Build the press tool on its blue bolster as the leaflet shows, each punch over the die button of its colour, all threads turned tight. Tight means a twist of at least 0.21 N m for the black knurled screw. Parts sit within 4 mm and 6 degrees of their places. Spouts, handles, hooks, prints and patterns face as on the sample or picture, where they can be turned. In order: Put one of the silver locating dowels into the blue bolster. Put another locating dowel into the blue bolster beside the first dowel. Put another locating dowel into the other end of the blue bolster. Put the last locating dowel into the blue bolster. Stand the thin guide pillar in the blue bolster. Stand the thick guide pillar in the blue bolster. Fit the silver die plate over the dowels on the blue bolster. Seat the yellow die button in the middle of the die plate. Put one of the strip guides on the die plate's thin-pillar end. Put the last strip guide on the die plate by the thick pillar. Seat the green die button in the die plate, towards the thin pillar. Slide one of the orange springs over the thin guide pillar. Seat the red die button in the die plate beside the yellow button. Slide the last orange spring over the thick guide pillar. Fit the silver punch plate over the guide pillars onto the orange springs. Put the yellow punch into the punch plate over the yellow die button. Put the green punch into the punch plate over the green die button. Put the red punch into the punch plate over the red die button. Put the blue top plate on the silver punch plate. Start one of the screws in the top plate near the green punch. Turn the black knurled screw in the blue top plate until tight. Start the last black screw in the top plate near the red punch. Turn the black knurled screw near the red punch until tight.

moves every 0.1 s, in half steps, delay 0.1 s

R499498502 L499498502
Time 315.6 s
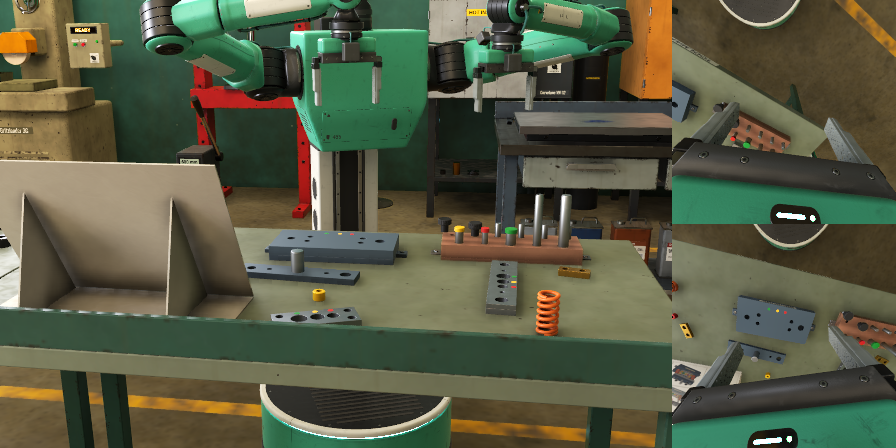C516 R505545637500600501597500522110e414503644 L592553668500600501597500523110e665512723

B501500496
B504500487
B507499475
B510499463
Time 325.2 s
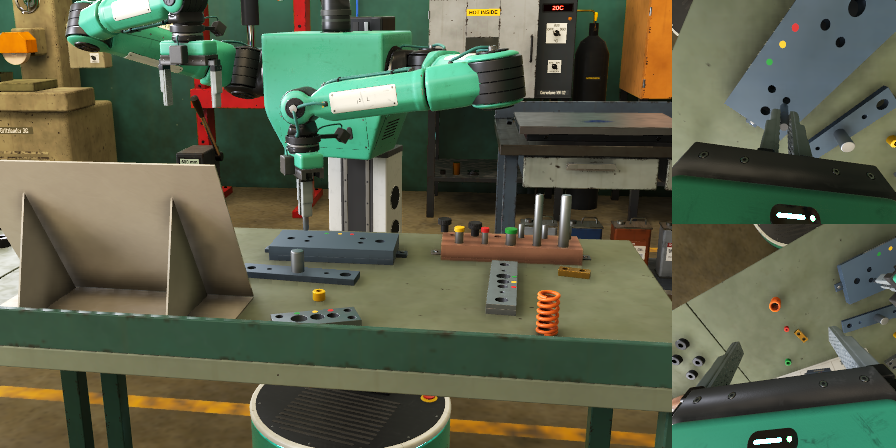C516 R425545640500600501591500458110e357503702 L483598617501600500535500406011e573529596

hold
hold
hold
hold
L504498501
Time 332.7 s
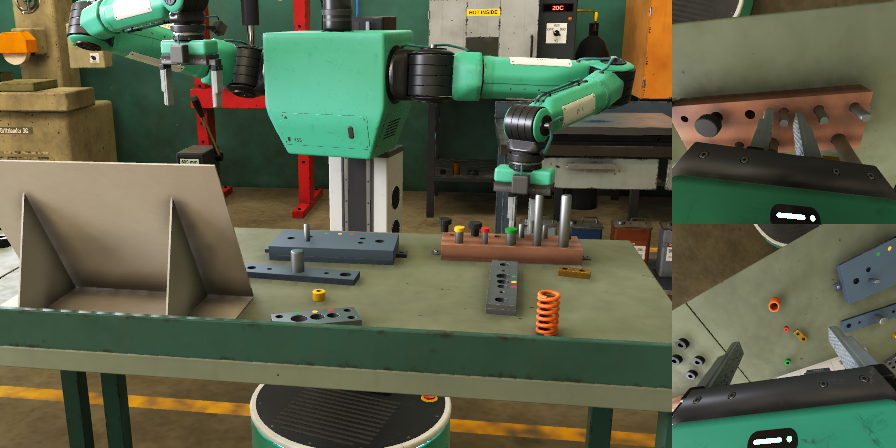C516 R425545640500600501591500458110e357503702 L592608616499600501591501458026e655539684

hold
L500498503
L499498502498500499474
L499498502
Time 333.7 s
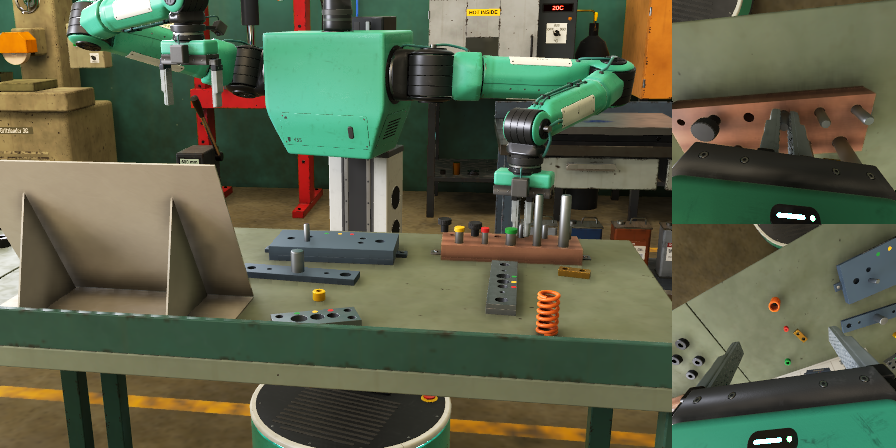C516 R425545640500600501591500458110e357503702 L592609616500600500591500458011e655538684

L498452503e499508502
L491440505e500512500
L468440505
L445448505
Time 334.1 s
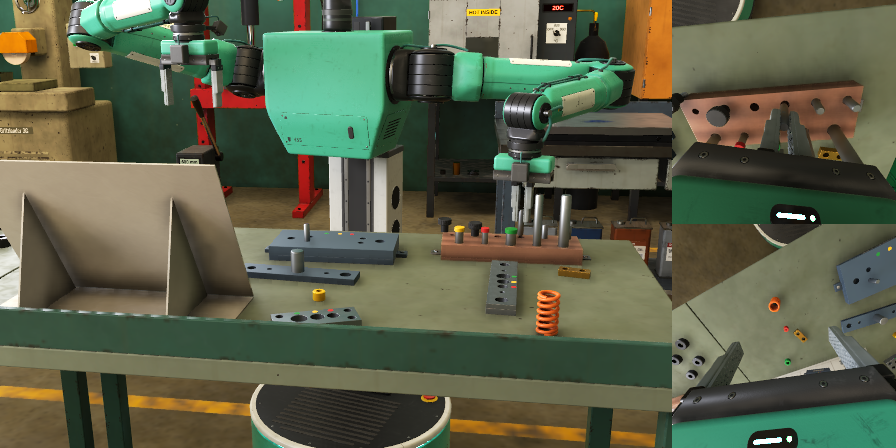C516 R425545640500600501591500458110e357503702 L591600616500600500591500458011e655540685

L421460507
L405470507
L399482509
L396492510
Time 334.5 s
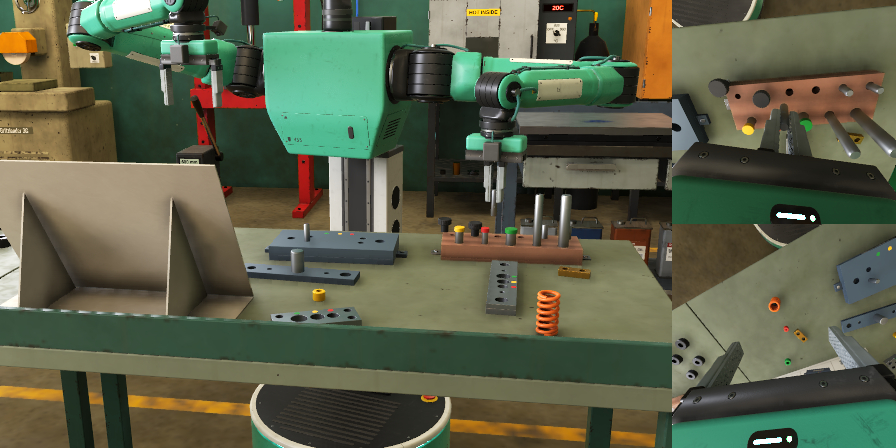C516 R425545640500600501591500458110e357503702 L576591617501600500591500458011e652538670

L396496510
L396500510
L394502508
L394502508e419480386
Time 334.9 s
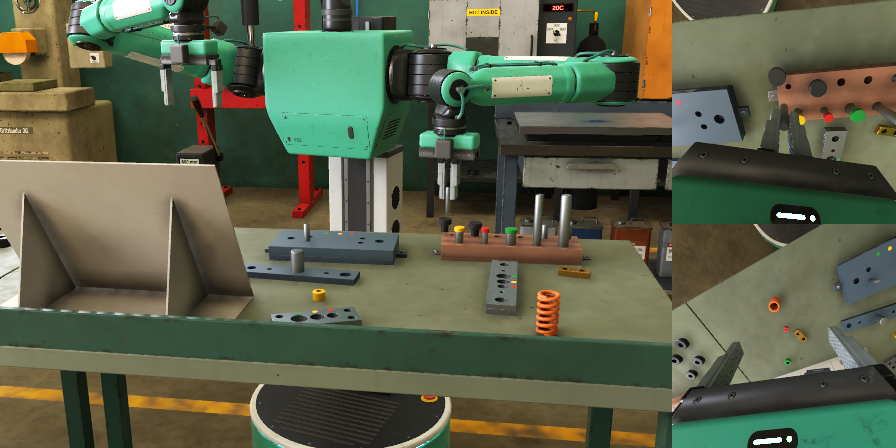C516 R425545640500600501591500458110e357503702 L553590619501600500591500458011e642534645

L396504510e412476392
L396504510
L396504510
L396506510
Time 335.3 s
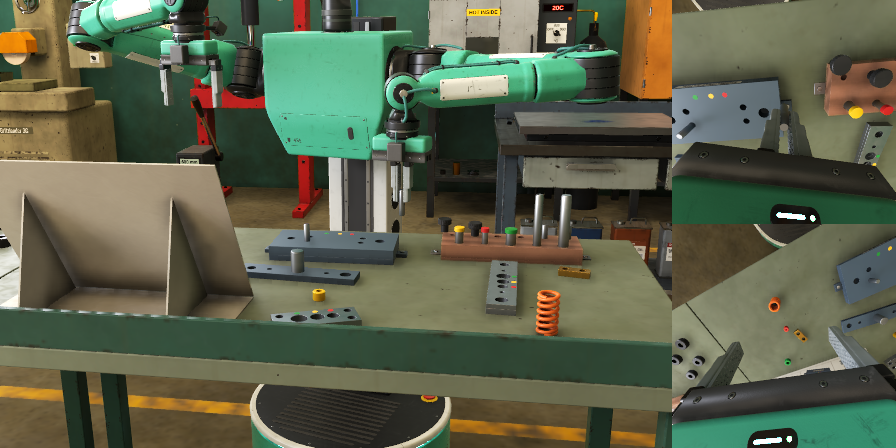C516 R425545640500600501591500458110e357503702 L530592621501600500591499458011e622529620

L396506510
L399506509e390492439
L399506509e386490448
L401504509
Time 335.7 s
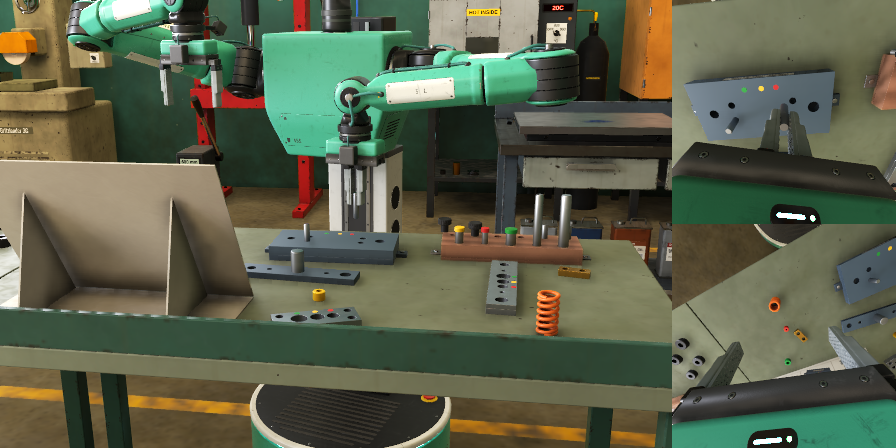C516 R425545640500600501591500458110e357503702 L507594622501600500591500458011e597528604

L415506507
L434510507
L462512503
L485516503
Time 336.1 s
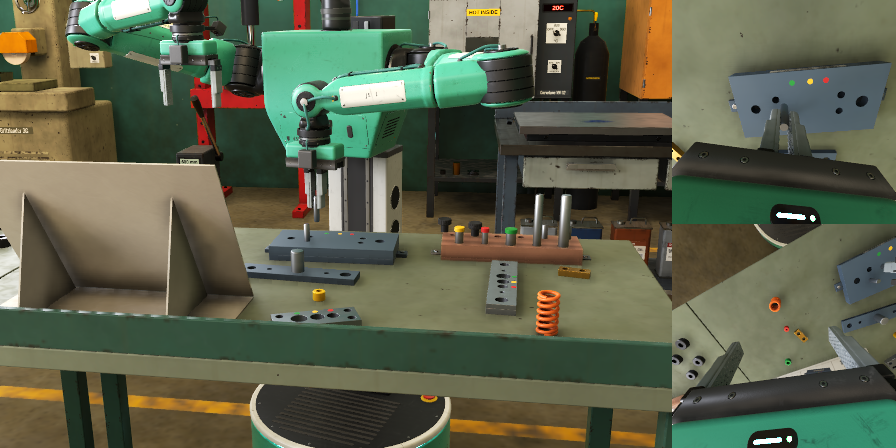C516 R425545640500600501591500458110e357503702 L488596624501600500591499458011e576528597

L498512503
hold
hold
hold
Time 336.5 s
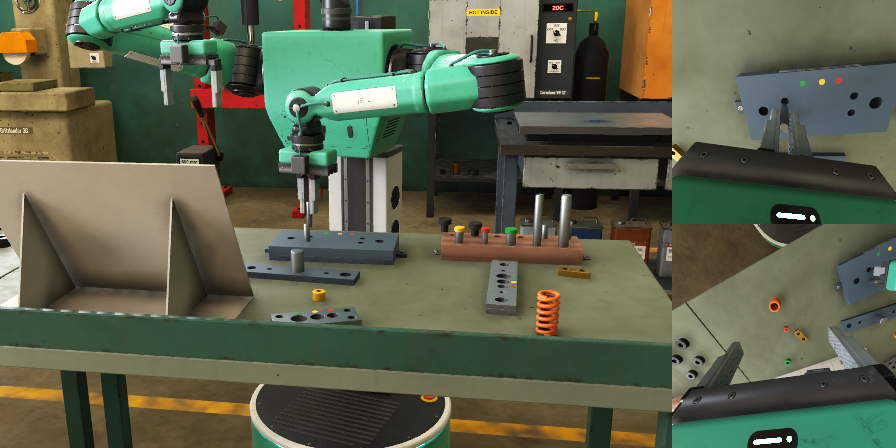C516 R425545640500600501591500458110e357503702 L485598624500600500591500458011e573530596

hold
hold
L503498500
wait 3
L502508504
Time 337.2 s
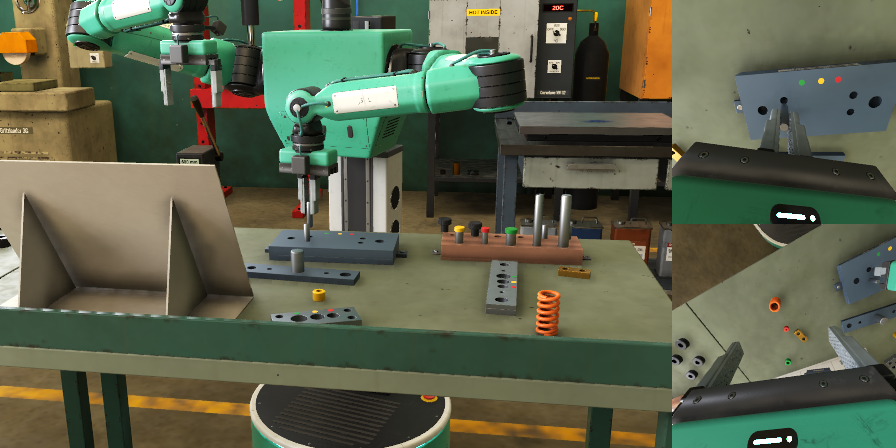C516 R425545640500600501591500458110e357503702 L486598624500600500591500458011e574530596

L502520504
L502524501
L502522501
L502518501
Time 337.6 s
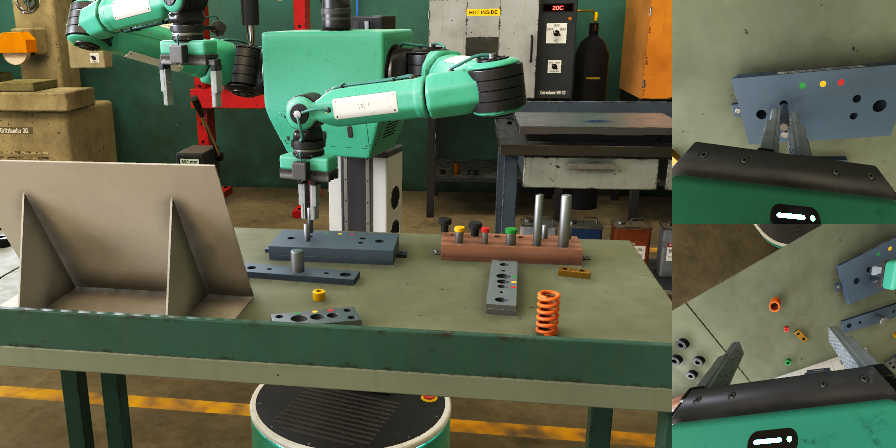C516 R425545640500600501591500458110e357503702 L486602624500600500591500458011e573532596

L500516503
L502520501e497508498
L502528501e496510499
L502532501
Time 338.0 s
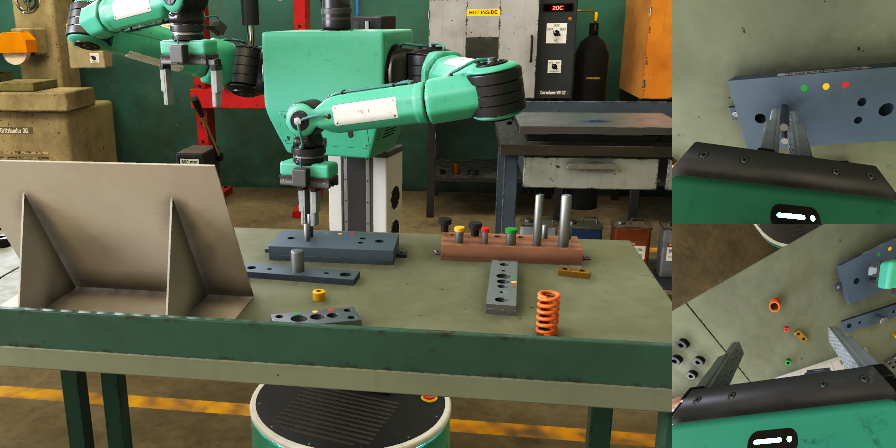C516 R425545640500600501591500458110e357503702 L486605624500600500591500458011e573533596

L502536501
L503540500
L503538500
L503532502
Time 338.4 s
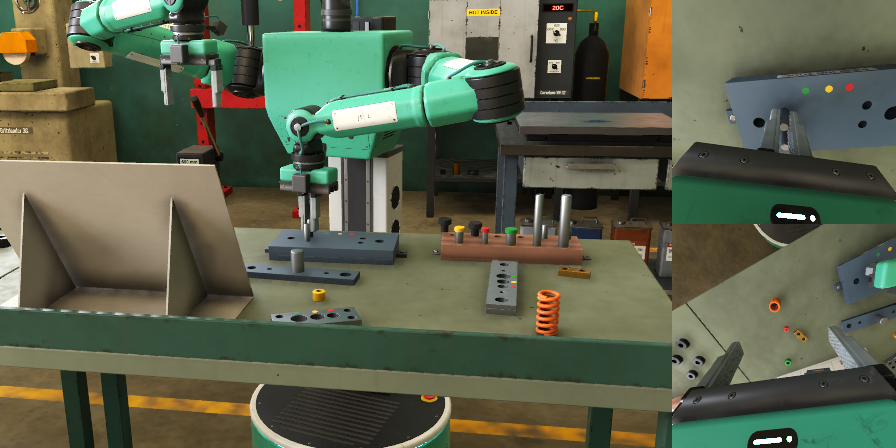C516 R425545640500600501591500458110e357503702 L486608624500600500591500458011e573535596

L503528502
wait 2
L503520502
L503512502
L503506502
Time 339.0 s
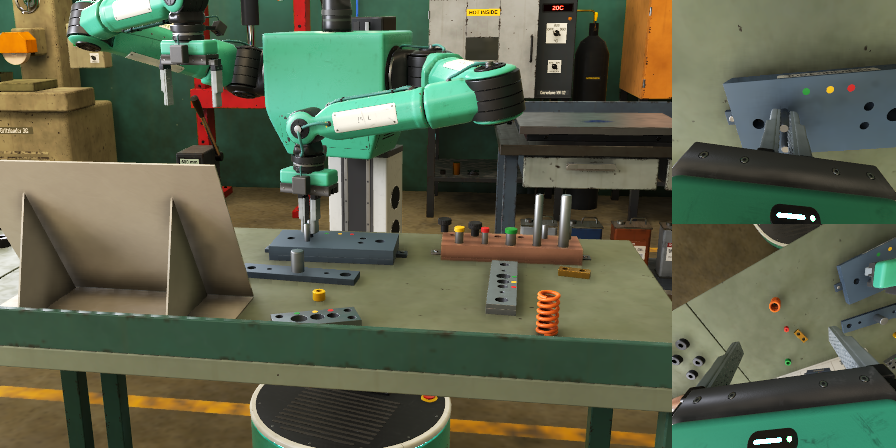C516 R425545640500600501591500458110e357503702 L486609624500600499591500458011e573535596

L503500502503500500510
L503500502501500498509
hold
hold
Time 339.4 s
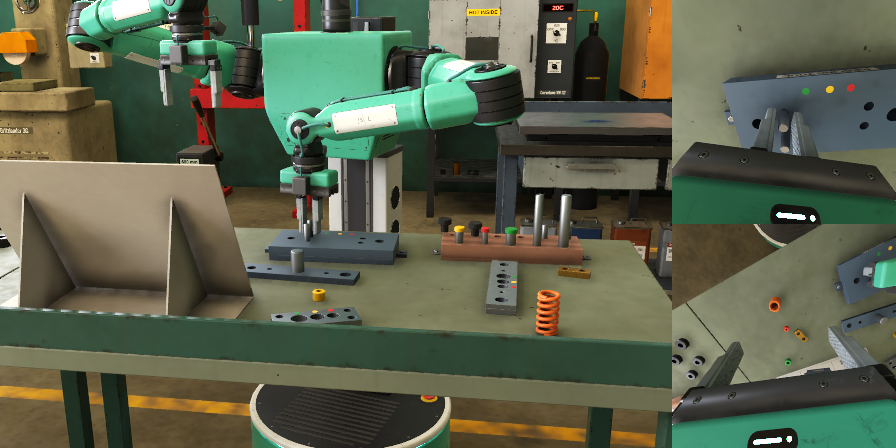C516 R425545640500600501591500458110e357503702 L486609624500600500591500458020e573535596

hold
hold
hold
L502484501
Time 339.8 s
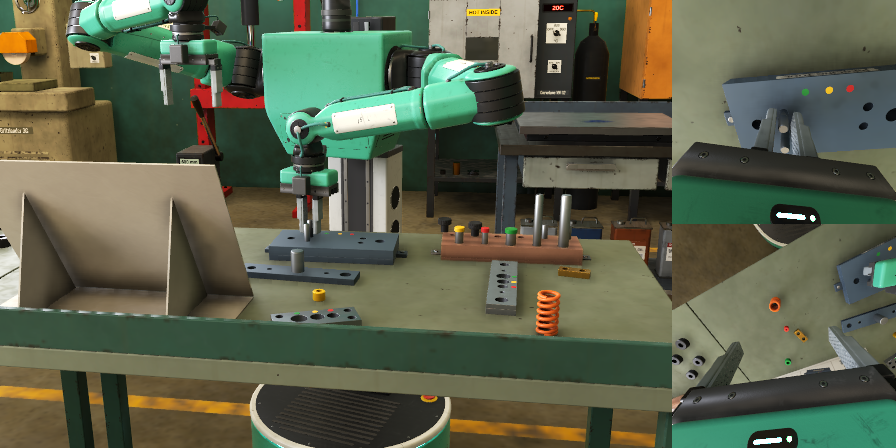C516 R425545640500600501591500458110e357503702 L486609624501600500591500458020e573535596

L502470501
L509456502500506500500
L522450502500514500500
L550464498500532500500e553476514
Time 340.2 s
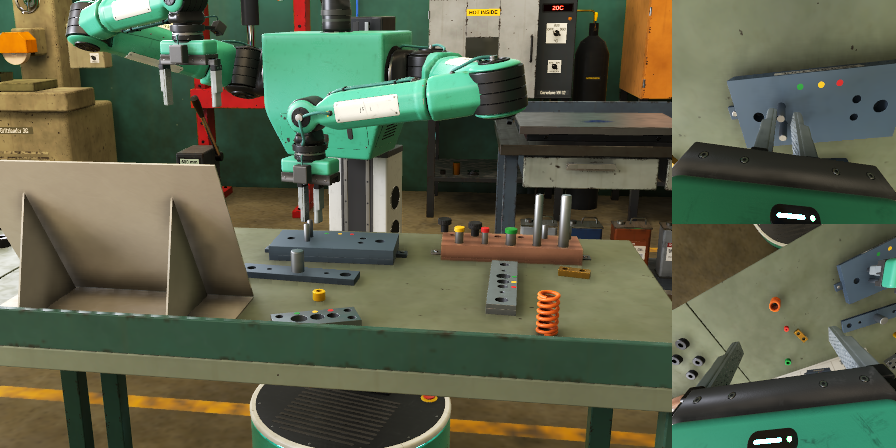C516 R425545640500600501591500458110e357503702 L487601624501600500589500455020e574532596

L578484495500548500506e584484523
L596494494500560500500
L607498493500566500500
L612500494500570500500
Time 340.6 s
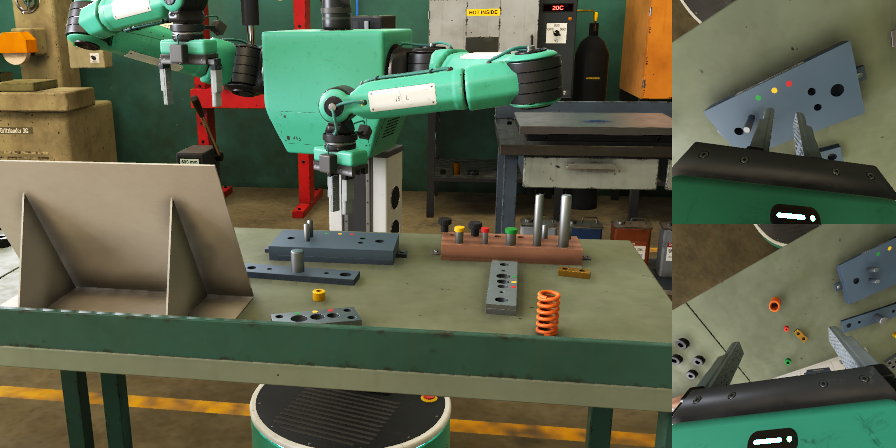C516 R425545640500600501591500458110e357502702 L505598622500600500566500425026e592529602

L609496494500570500500
L609496494498570499500
L609498494498570499500
L609498494500570497500
